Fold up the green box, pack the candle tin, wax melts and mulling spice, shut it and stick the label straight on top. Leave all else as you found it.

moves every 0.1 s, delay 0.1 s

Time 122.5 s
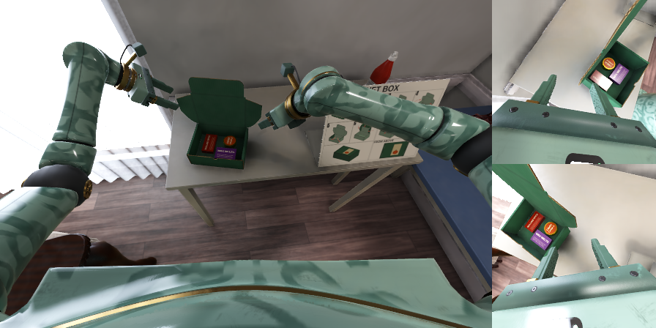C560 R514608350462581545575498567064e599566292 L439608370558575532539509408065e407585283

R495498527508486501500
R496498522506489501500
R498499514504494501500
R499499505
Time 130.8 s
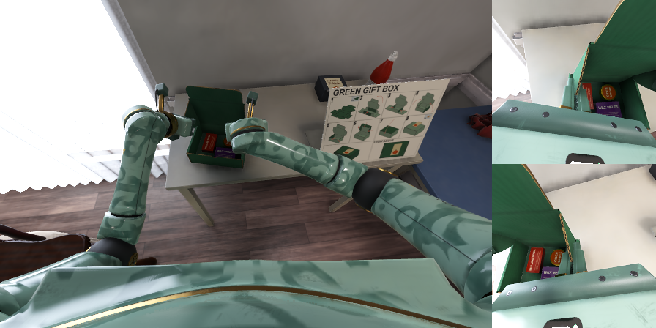C560 R495619352498567575600497505002e565593286 L452620357519567571596503472002e427610254

R494504497505515502500 L504504497506484496500
R495505496508513502500 L503505496508487496500
R496506495510510501500 L502506495511490496500
R497508494513505499500 L501507494514495497500
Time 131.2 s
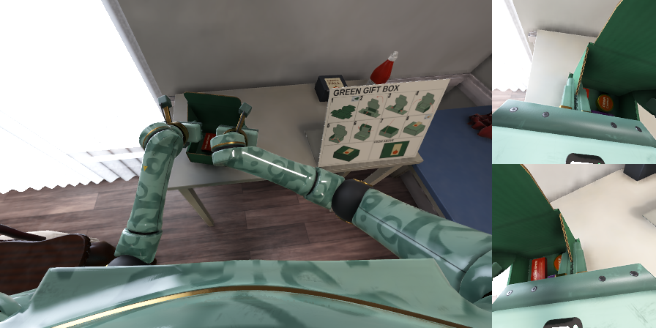C560 R493620351513556582599502483002e554597281 L453621356506557582600498494002e436613245

R499509493515500497500 L500508494516500499500
R500510494516498496500e506503497 L499509494517502500500
R501510494515498496500e505502498 L499508495517503501500
R501508495513497497500 L499507496515504501500
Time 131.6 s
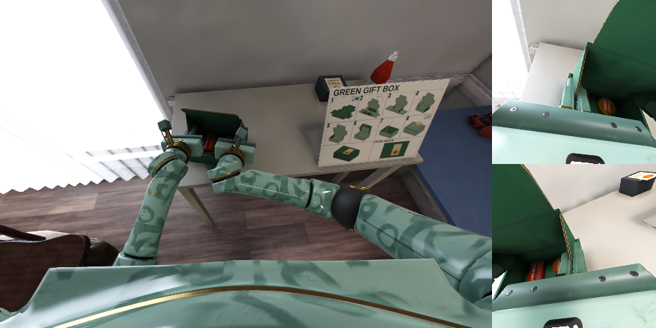C560 R492624348514533593599503484002e555599279 L453625353507534594600496494002e433615233

R501507496510498497500 L500506497511503502500
R500505498505499498500 L500504498505501502500
L501502499501500501500
hold
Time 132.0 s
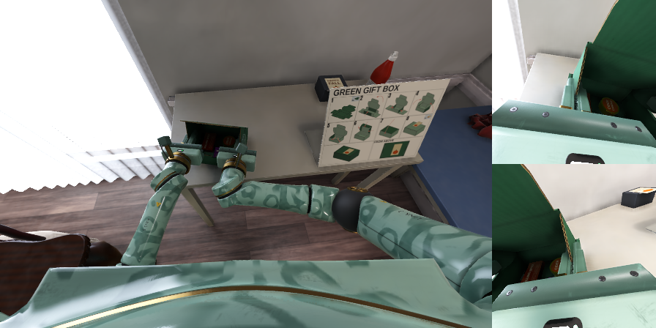C560 R492626347512520597599501487002e555600278 L453627352510520597599498490002e432615228

hold
L501500500499500501523
hold
hold
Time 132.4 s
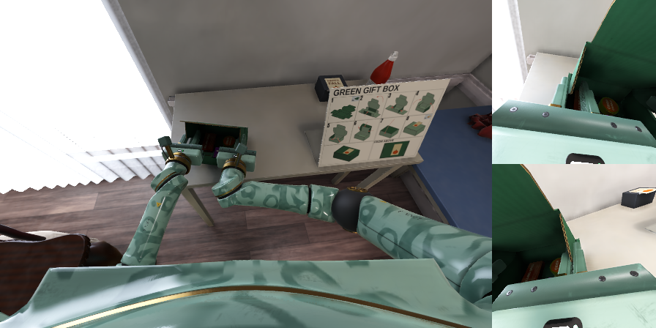C560 R492626347512520597599501487002e555600278 L453627352510520597599499490025e432615228

hold
R501501499 L500500499
L499500491
L497499481500500500503
L495499472500501500500
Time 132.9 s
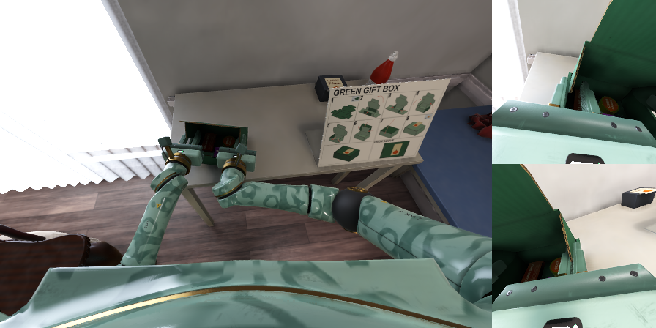C560 R492626347512520597599501488002e555600277 L453627350510521597599499490025e432615226

L493499466
L491499463500501500500
L488499467500501500494
L474497485501501500500
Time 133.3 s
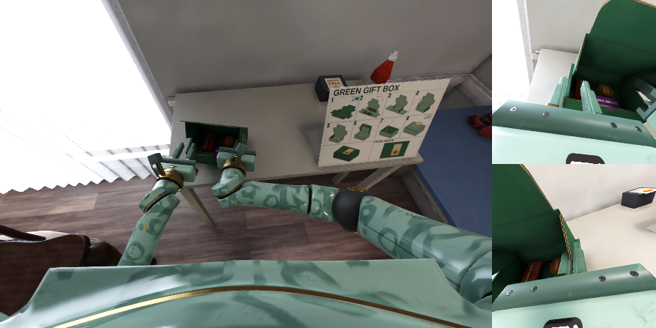C560 R492626347512520597599501487002e555600278 L450627336511521597599499489028e428612212

L463494502500502502500
L468489512498506506500
L480484514496509509506
L490482513495511511500
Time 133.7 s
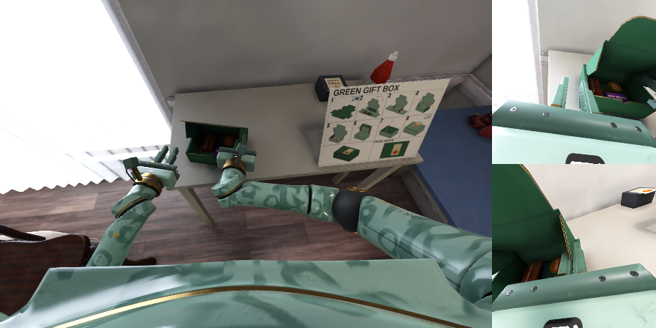C560 R493626347512520597599501487002e555600278 L437624334515523596599503484022e410608211

L496483512495513512503
L498483511495513512500
L499483510494512512504
L499482510494513512500
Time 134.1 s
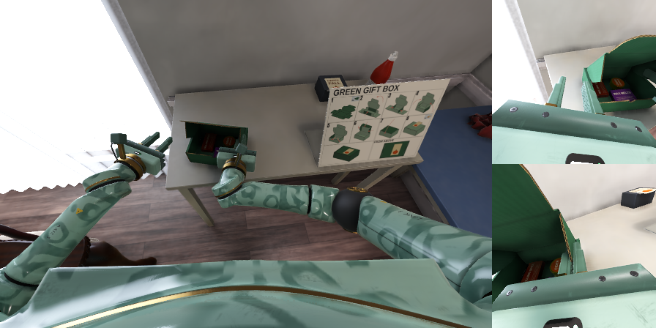C560 R493626347512520597599501487002e555600278 L434617339527533590592518465031e386596226

L499483510494513512505
L500483509494512512500
L502482508495512512505
L504482506495513511500
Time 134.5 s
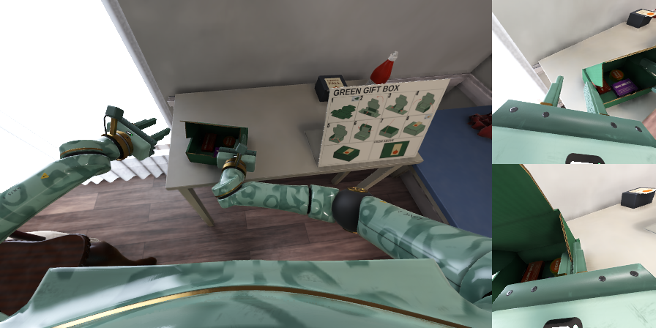C560 R493626347512520597599500487002e555600278 L434609344536547580579530447040e371578241

L507482504494513511505
L511481502494513512500
L513480501494513512505e502483525
L515480501494512511500
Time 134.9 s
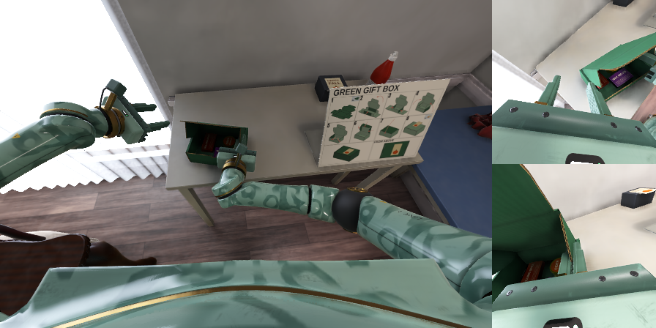C560 R493626347512520597599500487002e555600278 L436601346541560569561538430050e368566252

L515481500494512511504
L517484500495513512500
L520487501495513512503
L524491501494512512500
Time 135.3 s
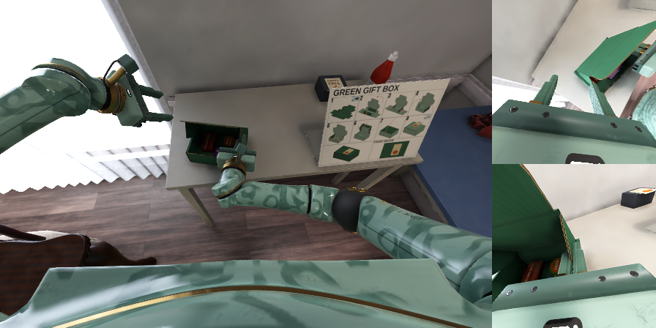C560 R493626347512520597599500487002e555600278 L443593347541573555539541417059e372562264

L527495501494512512500
L530499501495512512500
L531501501495512511504
L531501501495512511500
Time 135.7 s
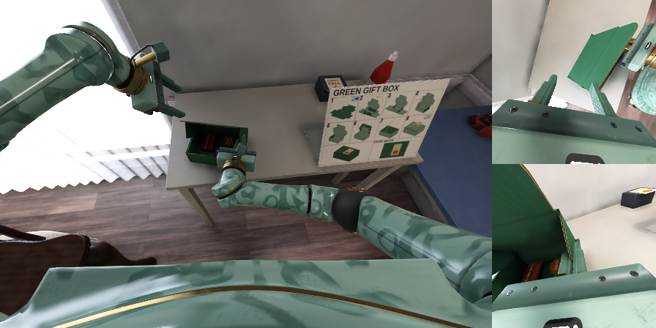C560 R493626347512520597599500487002e555600278 L455591347535584541515538409062e381560279

L531502501495512512500
L527508501495511510500
L521515499495508508500
L510524493494504505500
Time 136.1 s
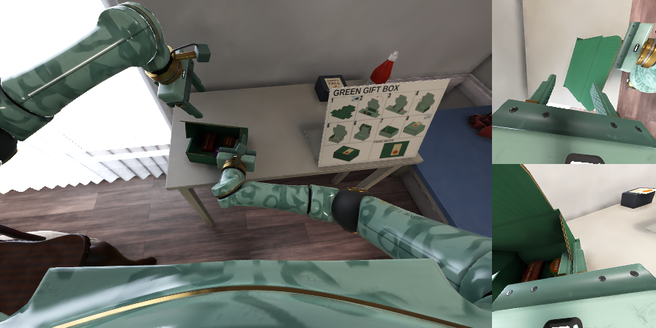C560 R492626347512520597599500487002e555600277 L468593348527592528492531405066e395557291

L501529487491501502487
L497530484487500502500
L498529486485500502500
L499528492488500501500
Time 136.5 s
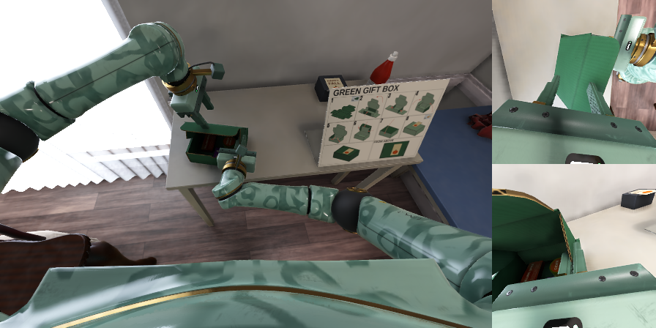C560 R493626347512518598599500487002e555600278 L470604343522596514487517402052e400560294

L499526498493500501491
L500521502502500500500
R499499501 L500521509511500499489
L499521511517499498500
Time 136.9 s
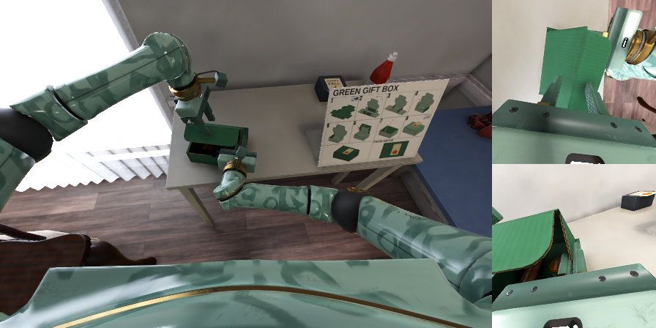C560 R493627348512516598599500488002e555600278 L470610342522598504486507401045e402562295

L500515509519499497494
L500507504517500497500
L500506503513500498500
L500505502507500498500
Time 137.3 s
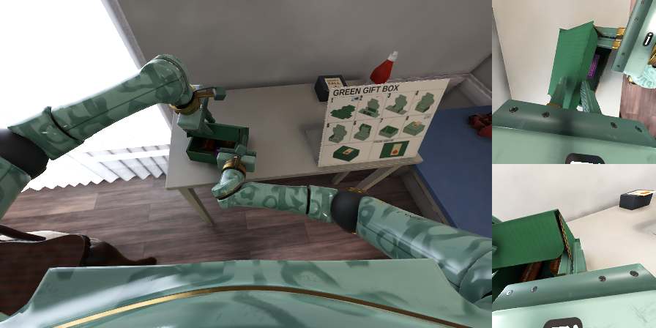C560 R493626347514518597599500486002e555600278 L470614345524593527487531406027e398568289

hold
hold
L500504501500500500500
R498500499498499502523
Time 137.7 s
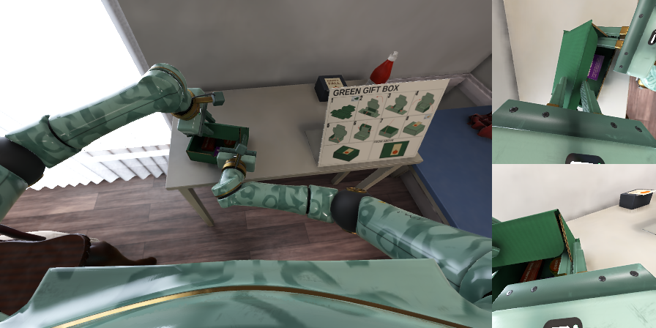C560 R493626347514519597599500486002e555600278 L470614345526591533487537408027e396569287

hold
hold
hold
R500500500
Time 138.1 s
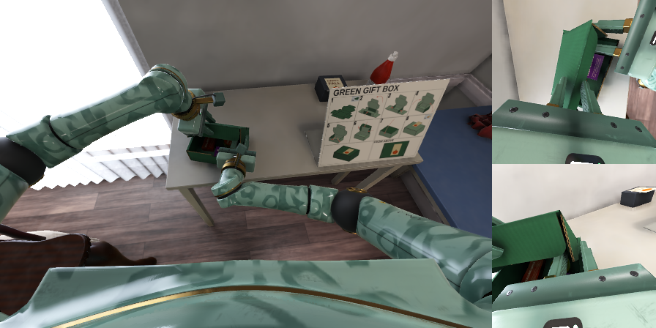C560 R492626347513521597599501487025e555600278 L471614345525591533487537408027e396569287

R499500492500500500500
R497500482500501500503
R495500472500502500500
R494500466500502500500e494511481
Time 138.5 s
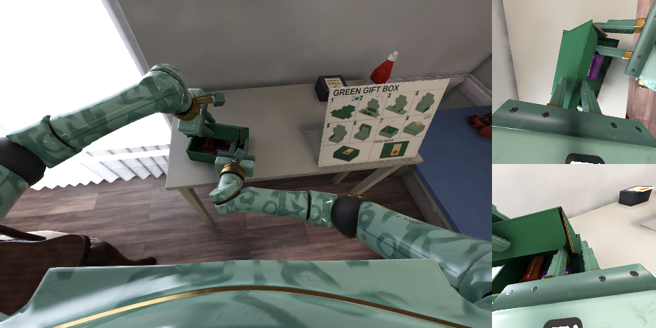C560 R492626341514521597599501486028e555602275 L471614345525591533487537408027e396569287

R494500462500502500500e494512479
R498499464500503500495e496512478
R516498474
R533496487500500499492 L500503501
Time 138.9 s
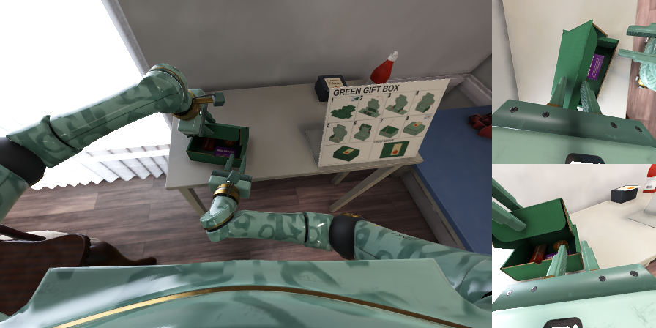C560 R491625325517522596598501483028e553607266 L471614345526591533487537408027e396569287

R536491495498495496500 L500506500505500499500
R528486500496491493500e544489511 L499510497510502498500
R518484503494488492500 L498513495513502498500
R511484503493487491500 L498515494516501497500
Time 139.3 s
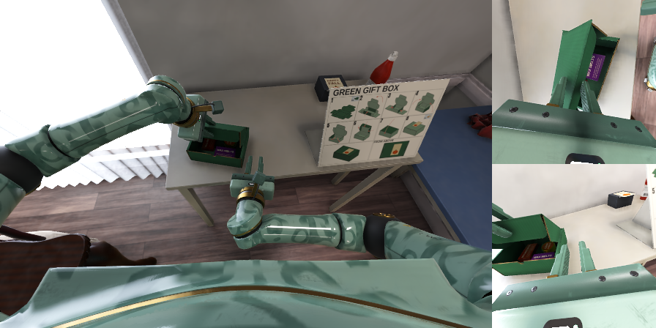C560 R504621323509525596600494493020e570606265 L470617344528587541486546412027e394572284

R508484503493487490500 L498516494517500497500
R507483503494487490500 L499515494515500497500
R507483502493487491500e524478518 L499514495506500499500
R506484502493487491500 L499512497496500501505
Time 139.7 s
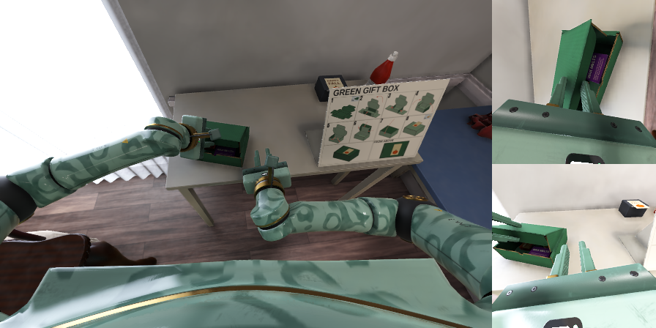C560 R508614324493535594597479515020e583599273 L470623341531575559487565425028e390580274

R507484502493487491500 L499510499488500502500
R507485501493487491500 L500507501484500502500
R507484501493486491500 L500506500483500503500
R507484501493486491500 L500506500482500503508
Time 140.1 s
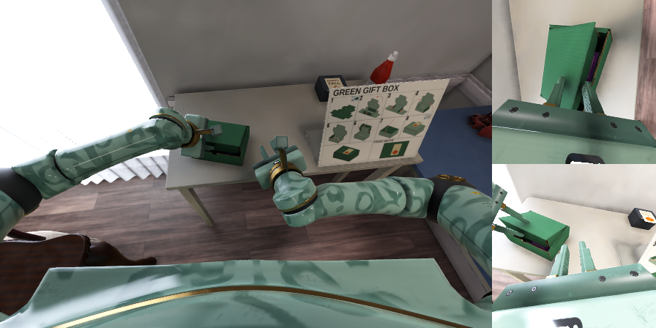C560 R511607324480546586588469537020e593588279 L470626341528585545486550415033e392578277

R507484501493487491500e519468513 L500505500482500502500
R507484501493487491500e518466512 L500504500482500502519
R508484500493487491500e518466509 L501505499482500503500
R508484500493487491500 L503504498483500503513
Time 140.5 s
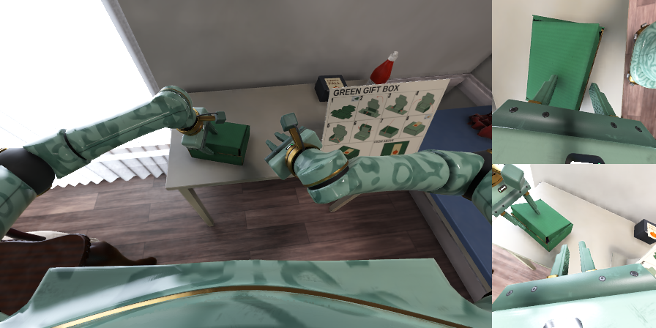C560 R514600324470558576573462557020e602574284 L470628341525595520484525404061e397574285

R508484500493487491500 L505505493483500503500
R508484499493486491500 L506504491484500503500
R509484499492486490500 L504508493486500502500
R509483499492487490500 L502510496488500502500
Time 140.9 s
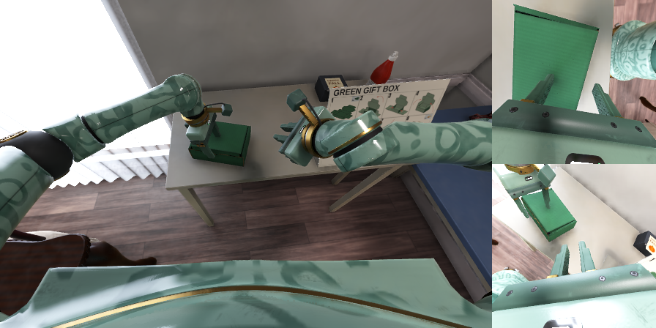C560 R518593324465570562553460575020e609560286 L472630338520598497483501401074e405571291

R508484499493487491500 L500508498493500501500
R509484499493486491500 L500504498497500500500
R509484499493486491500 L500503498
R509484499493487491500
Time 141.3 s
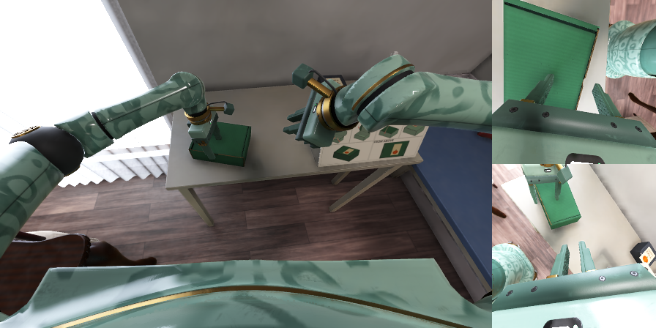C560 R522585324465581547530462588020e613548287 L472632338519598489483492402074e410571294

R508486499493488492500
R506489499495491494500
R503493499497495497500
hold
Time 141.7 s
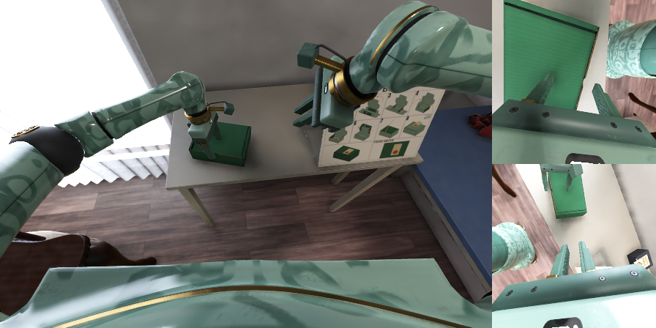C560 R525580324467588535512467594020e613540287 L472632338519598489484492402074e410571294

R500500500
hold
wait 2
L500495498
L500486498500500500497
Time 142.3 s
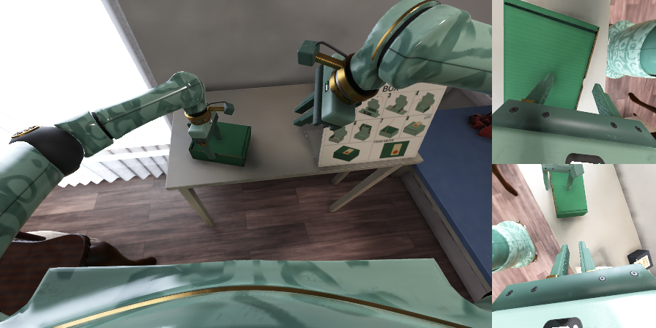C560 R525580324467588534511468594020e613540287 L472632338519598489484492402074e410571294

L502480500505500498497
L504480502511501497500
L505487502515501496500
L506494503516501495494
